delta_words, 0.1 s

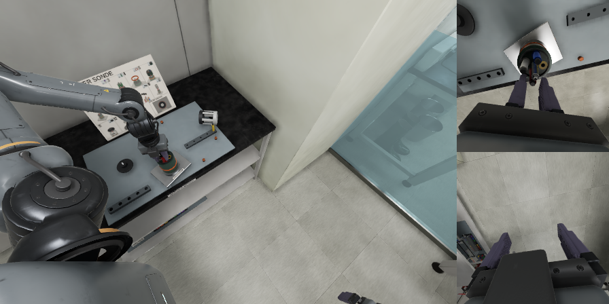R 414 786 -142, 0 100 0, 58 0 -82, 94. L -275 674 374, 0 100 0, 98 0 19, 27. Base. Head 55 59. Camera 1623, 0 86 51, 100 0 0

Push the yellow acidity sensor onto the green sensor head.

R right 0 L right 2 up 35 away 5 cw 1 B500500500
